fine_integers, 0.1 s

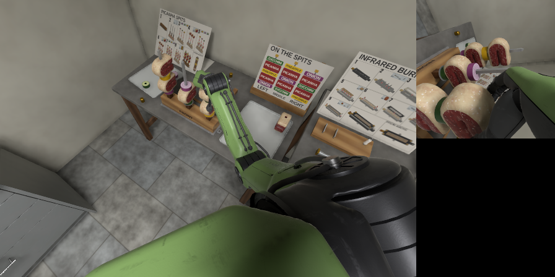R 655 -267 318, 37 -57 -74, 83 55 -1, 70, tips 15 4 125, 21 89 126, 5 90 126, -12 89 121. Base. Camera 111 -27 894, 46 -20 -87, -40 -92 0
65494,-26681,31810,11551,21604,-4615,7050,1483,399,12457,2076,8918,12551,457,8979,12580,-1223,8919,12110,0,0,0

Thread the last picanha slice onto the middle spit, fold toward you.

65502,-26706,33153,11522,21559,-4661,7071,1477,411,12460,2069,8912,12554,462,9000,12581,-1218,8941,12109,1,0,0
